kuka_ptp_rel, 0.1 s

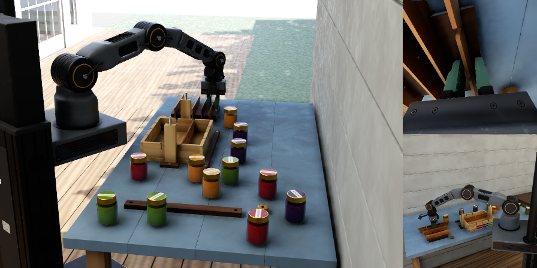R joints 3 68 50 0 62 -39, 677 -29 845, 0 0 -100, 59 -81 0, 20. Torso joints 513. Base. Camera -872 -1470 1492, 67 65 -34, 70 -72 1

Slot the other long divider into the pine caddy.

GRIP(0.0)
